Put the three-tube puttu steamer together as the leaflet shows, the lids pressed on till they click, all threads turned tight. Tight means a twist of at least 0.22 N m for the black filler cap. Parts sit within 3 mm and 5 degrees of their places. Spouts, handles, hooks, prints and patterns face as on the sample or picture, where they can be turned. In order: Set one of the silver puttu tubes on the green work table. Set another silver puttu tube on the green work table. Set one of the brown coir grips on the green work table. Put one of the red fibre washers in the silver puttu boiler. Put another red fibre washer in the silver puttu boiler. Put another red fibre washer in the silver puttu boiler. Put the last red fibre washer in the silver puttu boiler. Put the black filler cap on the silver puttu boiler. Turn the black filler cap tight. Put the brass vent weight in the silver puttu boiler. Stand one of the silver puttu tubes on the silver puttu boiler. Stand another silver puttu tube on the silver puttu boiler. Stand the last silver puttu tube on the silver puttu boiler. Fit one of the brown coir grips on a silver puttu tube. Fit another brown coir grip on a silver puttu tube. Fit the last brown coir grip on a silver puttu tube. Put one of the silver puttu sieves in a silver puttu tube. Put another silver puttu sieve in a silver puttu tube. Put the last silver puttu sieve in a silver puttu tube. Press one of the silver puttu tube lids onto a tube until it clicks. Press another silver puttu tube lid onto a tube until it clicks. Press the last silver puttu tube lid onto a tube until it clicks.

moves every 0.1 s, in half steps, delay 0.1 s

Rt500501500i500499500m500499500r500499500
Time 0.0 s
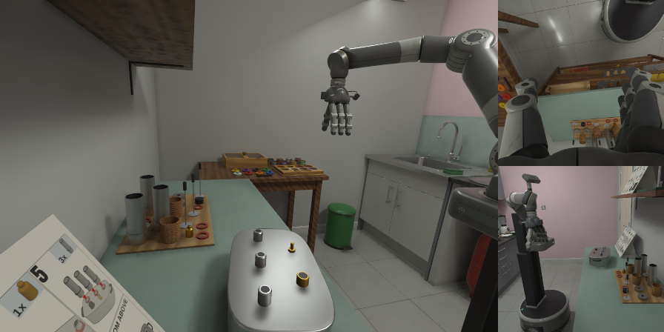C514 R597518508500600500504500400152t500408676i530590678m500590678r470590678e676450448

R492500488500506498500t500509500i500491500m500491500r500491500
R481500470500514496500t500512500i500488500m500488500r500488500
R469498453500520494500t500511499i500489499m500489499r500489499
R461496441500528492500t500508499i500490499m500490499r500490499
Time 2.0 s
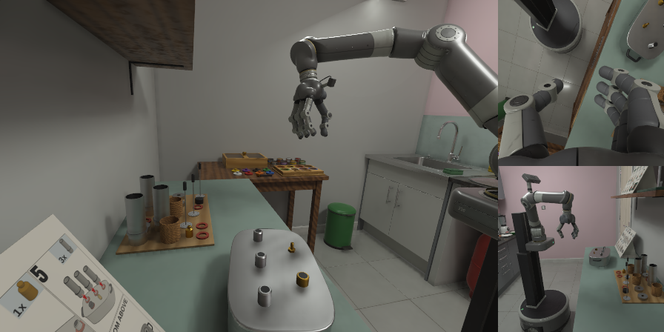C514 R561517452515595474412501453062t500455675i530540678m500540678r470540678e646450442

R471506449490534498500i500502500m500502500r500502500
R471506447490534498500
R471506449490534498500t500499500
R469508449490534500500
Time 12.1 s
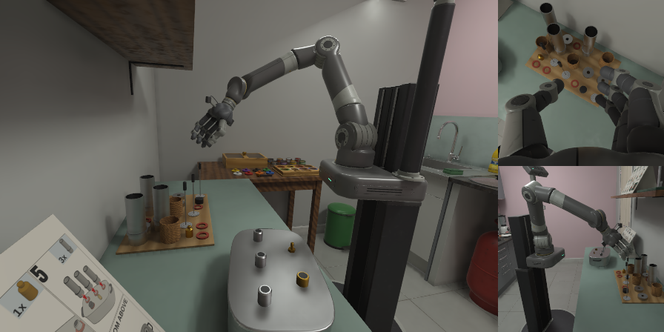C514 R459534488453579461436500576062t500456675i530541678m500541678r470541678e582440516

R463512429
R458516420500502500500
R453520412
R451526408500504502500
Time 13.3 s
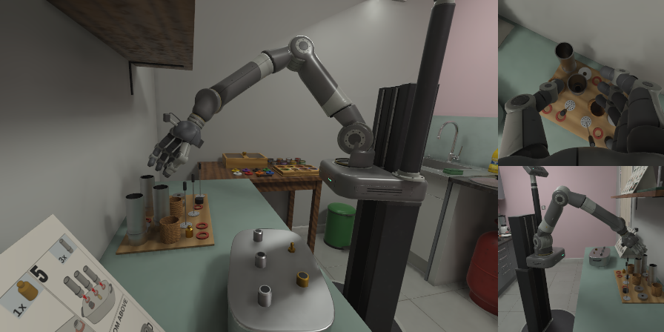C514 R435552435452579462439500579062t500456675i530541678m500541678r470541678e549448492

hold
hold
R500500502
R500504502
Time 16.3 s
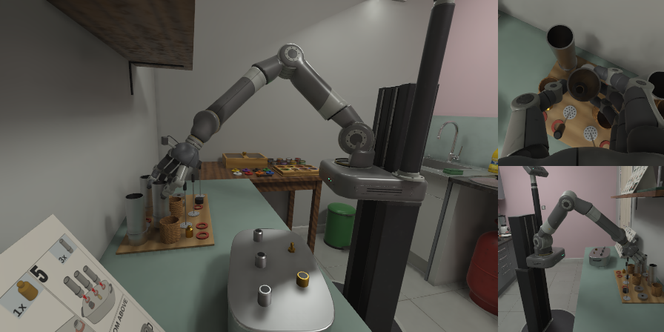C514 R434567433451579463440500580047t500466675i530529677m500537678r470529677e541455492

R500448500
R498468500t500510498r500498500
hold
R500500500
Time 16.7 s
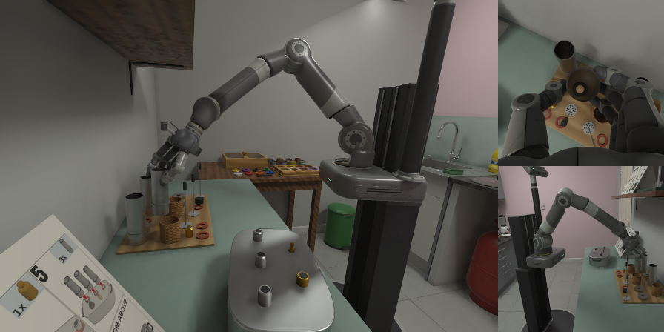C514 R434557433451579463440500580047t500466676i530528677m500536679r470528677e546450491

hold
R502496500
R508478497500498500500
R515460492500494500500
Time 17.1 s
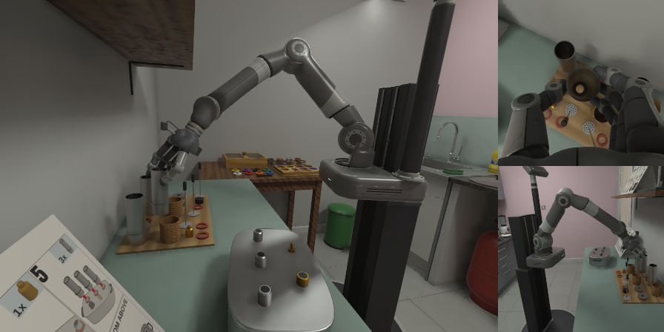C514 R434557433451579463439500580047t500466676i530528677m500536679r470528677e546450491

R518454482502492500500
R515460470502492500500
R515472450502492500500
R522486436502490500500
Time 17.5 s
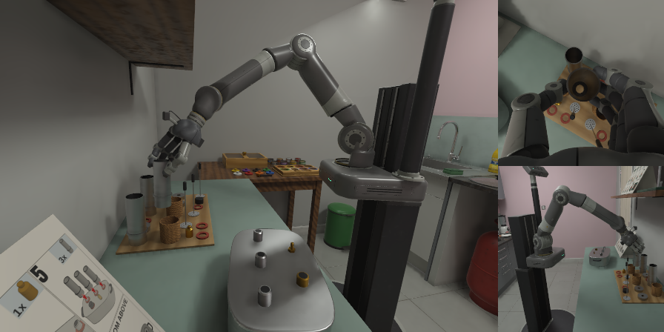C514 R438548429453579461436499576047t500466676i530528677m500536679r470527677e550446490

R535494424500486502500
R546500417500484502500
R548508413502484500500
R543518409502486500500
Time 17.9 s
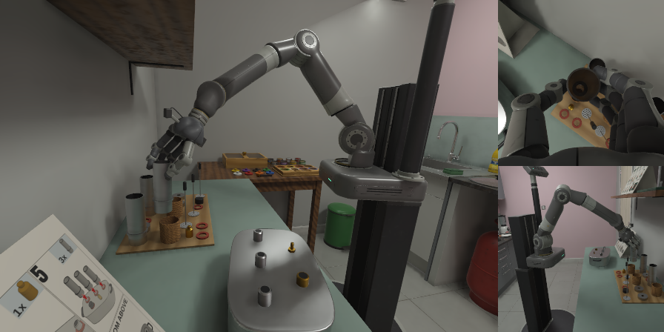C514 R445547413456579457428498570047t500466676i530528677m500536679r470527677e552445484

R533532408502486500500
R521542413502488500500
R510550421500492500500
R505552429
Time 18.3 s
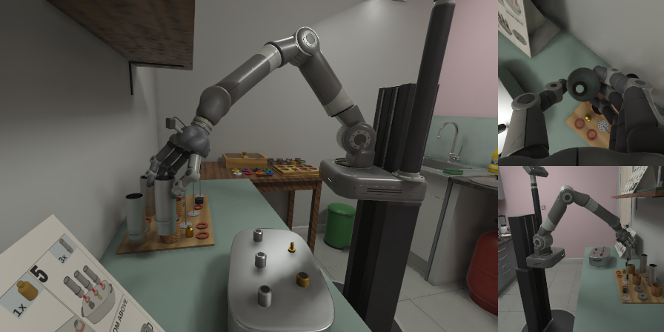C514 R453553392461580454421497562047t500466676i530528677m500536679r470527677e547447474

R505548447
R504544463
R502538482
R502536496
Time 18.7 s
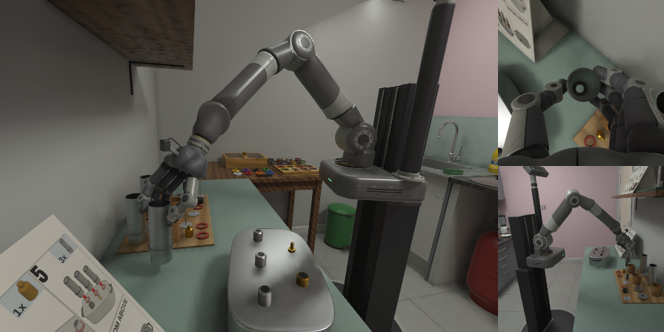C514 R454565380462580454420497560047t500466676i530528677m500536679r470527677e541452464

R500530502
R500526502
R500520500500500502500
R502514500
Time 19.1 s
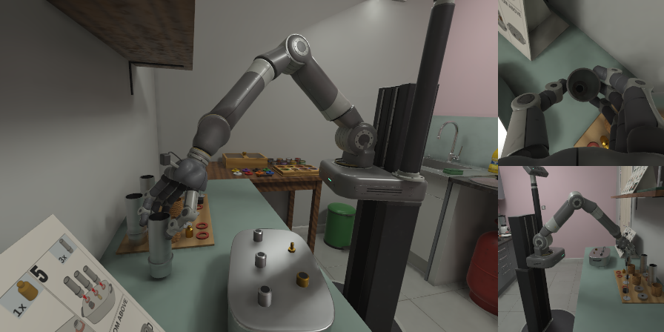C514 R454572379462580454421497561047t500466676i530528677m500536679r470527677e538455463

R500506500
hold
hold
hold
Rt500507498m500490498r500499500
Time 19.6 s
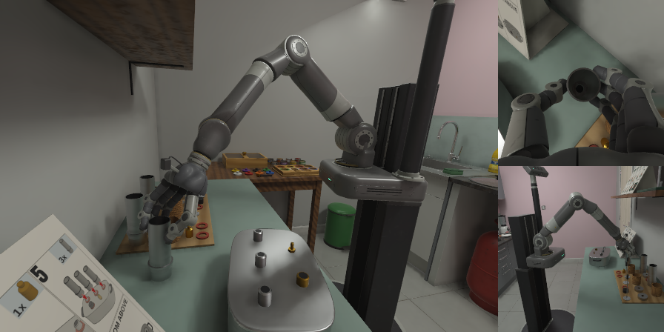C514 R454574379461580454421497561047t500466676i530528677m500536679r470527677e537456462

Rt500502499i500499500m500497499r500499500
Rt500499500i500501500m500501500r500501500
Rt500498500i500502500m500502500r500503500
Rt500497500i500504500m500503500r500504500
Rt500496500i500505500m500504500r500505500
Rt500492500i500510500m500507499r500511500
Ri500509500m500503499
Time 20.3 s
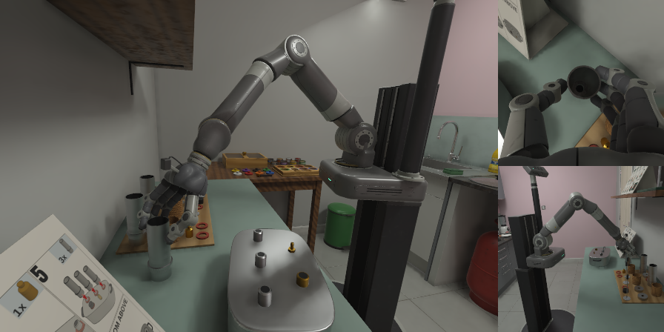C514 R454574379461580454421497561055t500462676i530533677m500541679r470532677e537456462

Ri500507501m500500499r500508501
Rm500498500
hold
R498496502
R494488505
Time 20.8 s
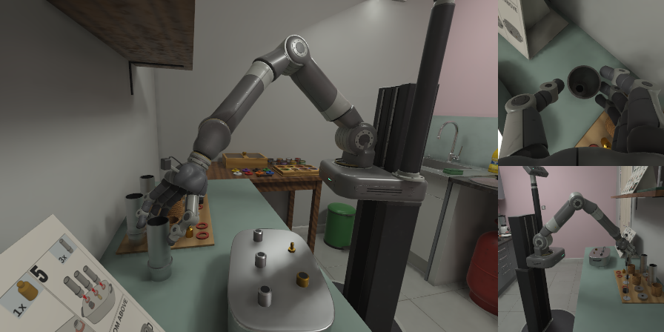C514 R454574379461580454421497561062t500457676i530541678m500542678r470541678e537456462

R496474504
R500460502
R503450508e518478518
R502444520e521476528
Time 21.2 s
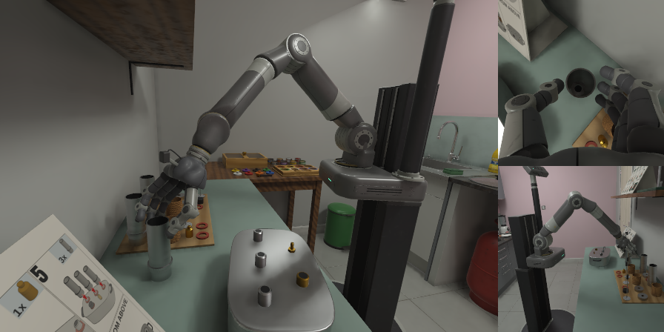C514 R453569380461580454421497561062t500456676i530542678m500542678r470541678e539454463

R500446542e526476540
R500448560e527476554
R498448577e529478565
R491450589
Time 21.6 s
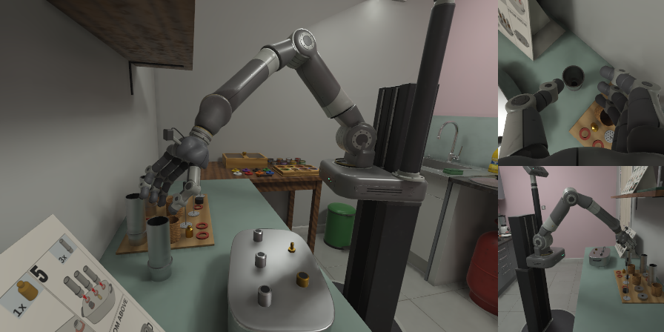C514 R453557388461580454421496561062t500456676i530542678m500542678r470541678e545448472

R480456597500498498500
R470464598500496498500
R460474599498488498500
R451482597496480498500
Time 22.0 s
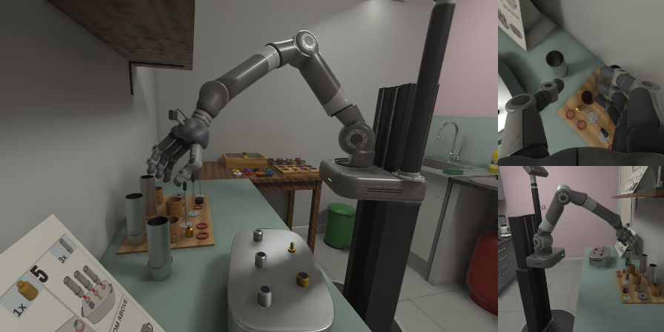C514 R449547409462580454420497560062t500456676i530542678m500542678r470541678e550446487

R444492598496476498500
R441498594496474498500
R437504589498478498500
R434508587498484498500
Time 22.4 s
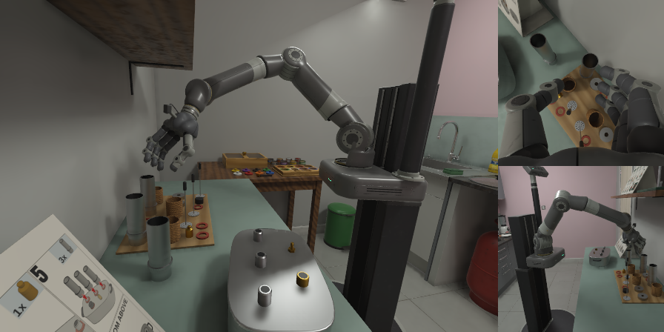C514 R438544430472579446411499545062t500456676i530542678m500542678r470541678e544457504

R432512581e454568525
R430516579500498500500
R435524569
R440530558
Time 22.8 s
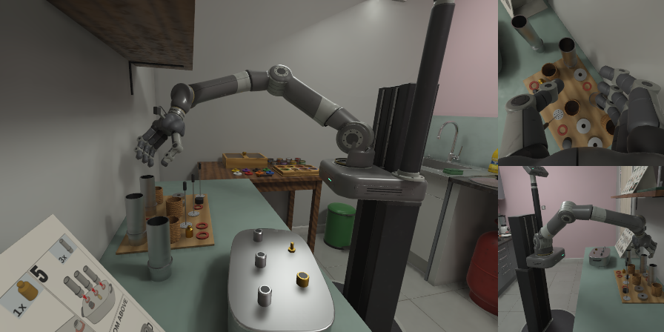C514 R423546449477579443407500538062t500456676i530542678m500542678r470541678e533472510

R452536543
R467538531
R481522516
R494506503
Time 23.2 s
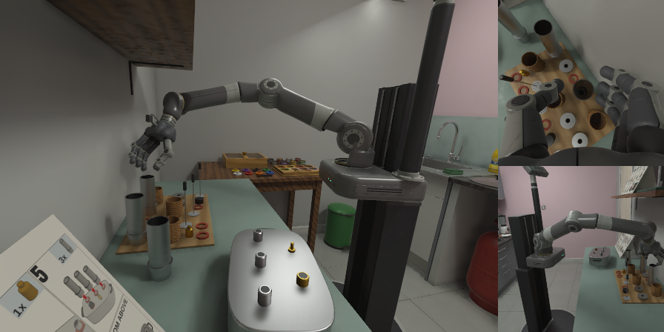C514 R412554460477579443407500538062t500456676i530542678m500542678r470541678e525485509

hold
hold
R500522500
R500544500
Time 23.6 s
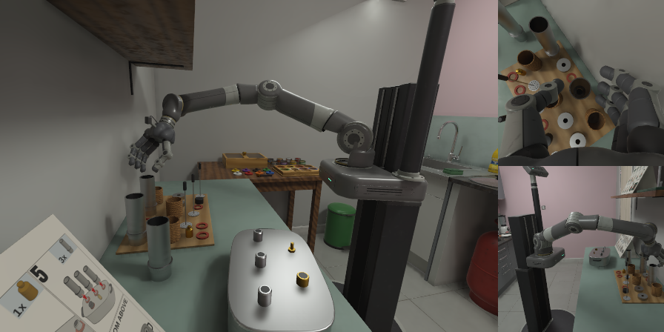C514 R411555460476579443408500538062t500456676i530542678m500542678r470541678e525486508

R500552500
R500548500
R500540500
R500536500
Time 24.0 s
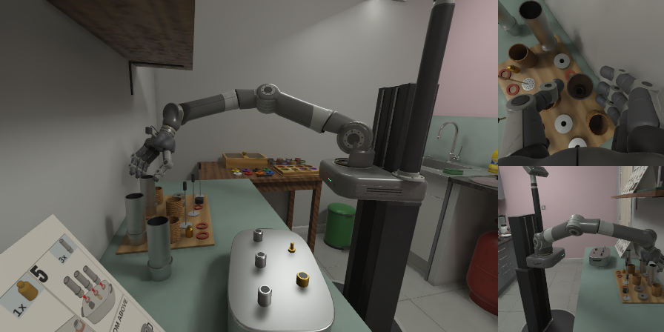C514 R411565460476579443408500538062t500456676i530542678m500542678r470541678e524490510

R500528500
R502520500
R502512500
hold
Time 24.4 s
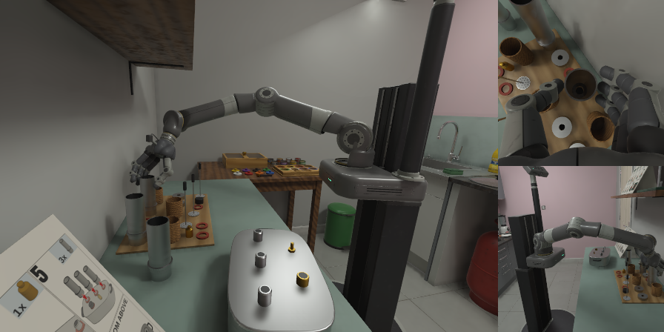C514 R411572460476579443408500538062t500456676i530542678m500542678r470541678e523493510

hold
hold
Rt500508500i500491500m500492500r500491500
Rt500512500i500488500m500488500r500488500
Rt500508500i500493500m500493500r500493500
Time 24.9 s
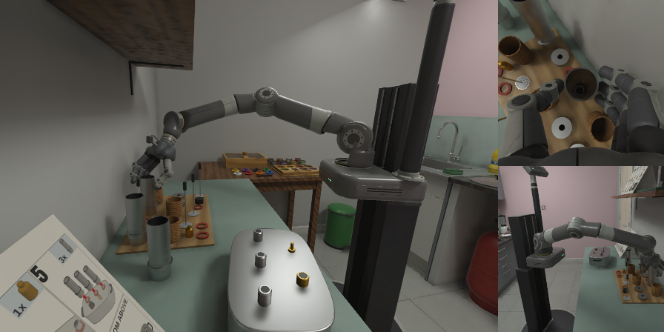C514 R411572460476579443408500538056t500459676i530538678m500538678r470537678e523493510

Ri500498499
Rt500506498i500499499m500497499r500499499
Rt500510498i500497499m500494499r500497499
hold
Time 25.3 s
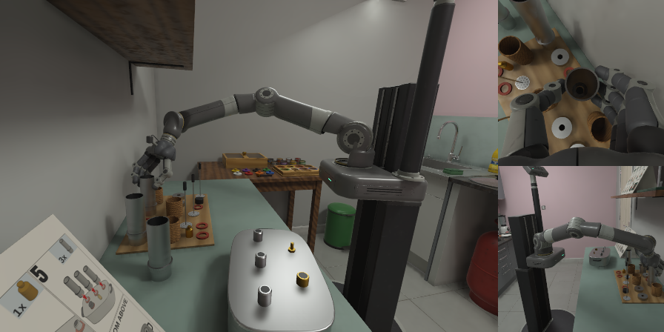C514 R411572460476579443408500538048t500464676i530532678m500535678r470532678e523493510

Rt500510498i500495499m500491498r500496499
R500494500m500489498r500496500
R500482500t500509498i500496500m500488498
R500466500i500497500m500487497r500497500
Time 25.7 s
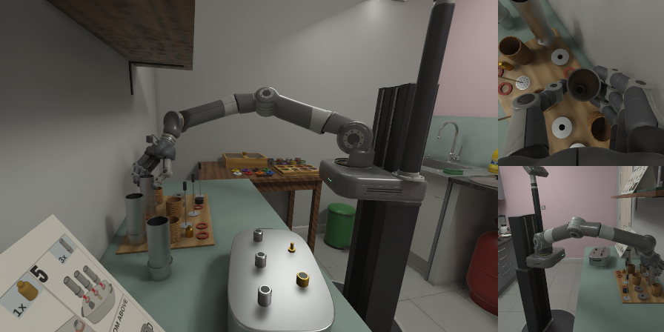C514 R411572460476579443408500538046t500467675i530528677m500536679r470528677e523493510

R500452500t500510498
R500444500e506482497
R500444500
R500458500
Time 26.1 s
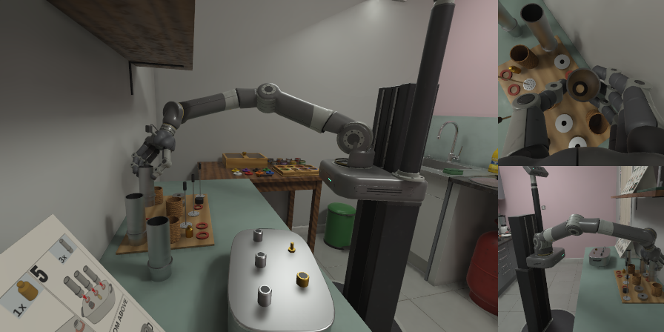C514 R411561460476579443408500538046t500467676i530527677m500536679r470527677e524489510

R500480500
hold
hold
hold
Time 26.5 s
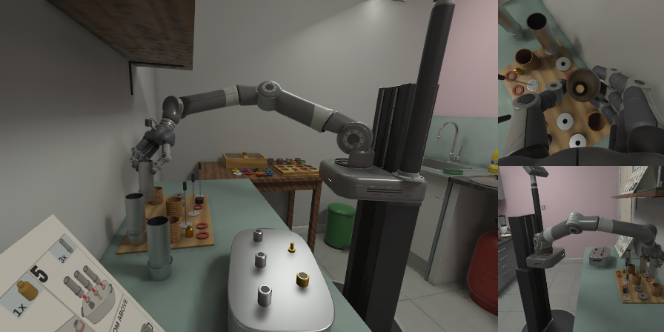C514 R411557460476579443408500538046t500467676i530527677m500536679r470527677e525487509

R517486510
R532472521
R548460535
R560460540
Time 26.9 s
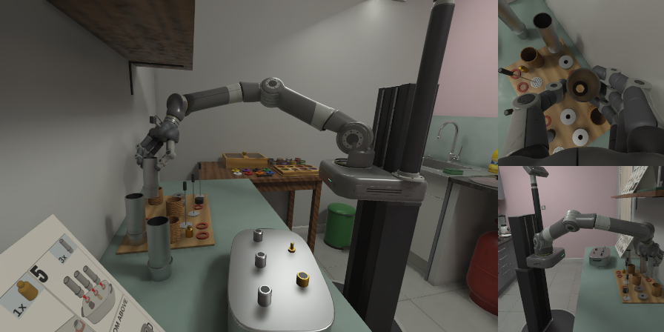C514 R416553463476579443408500538046t500467676i530527677m500536679r470527677e528483512

R573466547
R585472548
R595482541502500498500
R598494532e580448536
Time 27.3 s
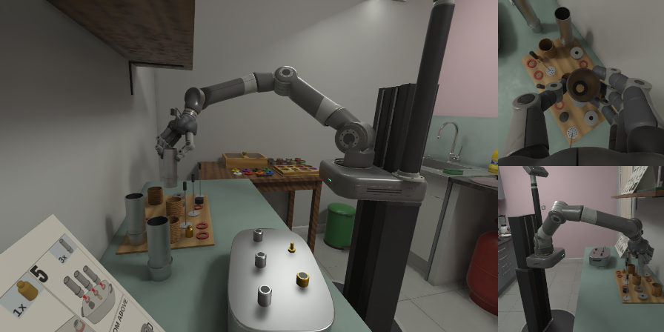C514 R433547473475579444408499539046t500467676i530527677m500536679r470527677e543470521

R601506520e580456532
R604516514502498498500e579458522
R603522504
R602526498
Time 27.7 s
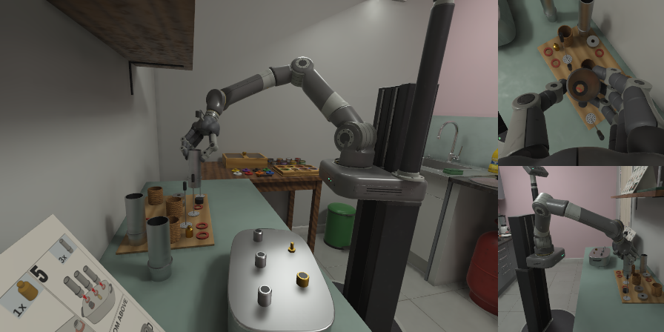C514 R456549478476580445408499539046t500467676i530527677m500536679r470527677e561458528

R602530494502498498500
R601530490
R599530482
R594530478502500500500
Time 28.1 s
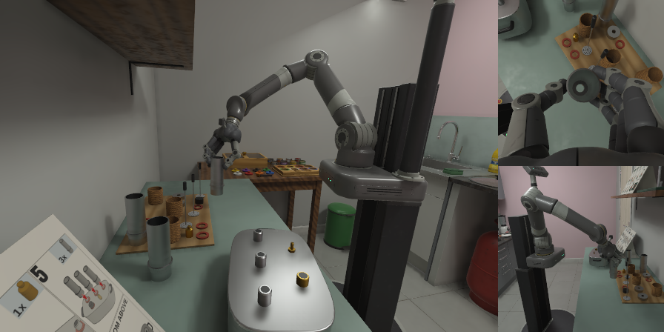C514 R478556476476581446408498539046t500467676i530527677m500536679r470527677e577451529

R582528478e548484497
R572526473
R552528473500498498500
R532532475
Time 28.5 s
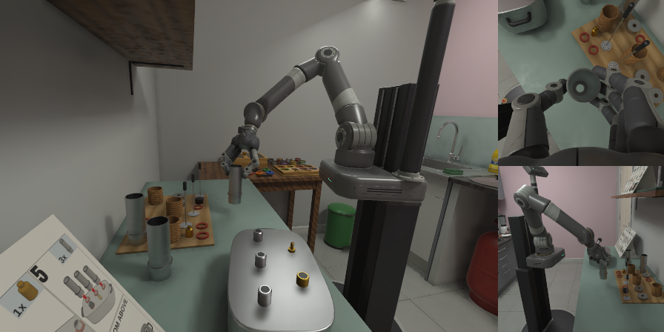C514 R496562470476581447408498539046t500467676i530527677m500536679r470527677e588446528

R515534484
R504534496
R500532502
R500526500
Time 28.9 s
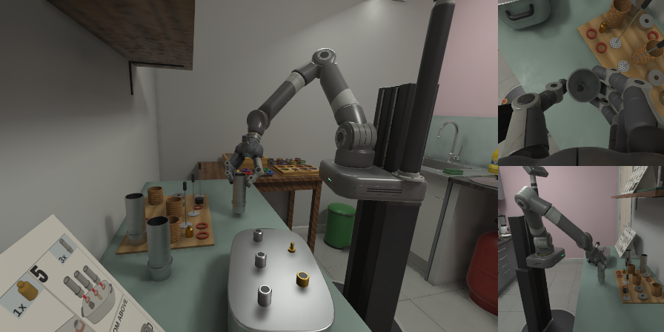C514 R499570467476581446408498538046t500467676i530527677m500536679r470527677e586448530

R500520500
R502514502
R500506500
R500502500
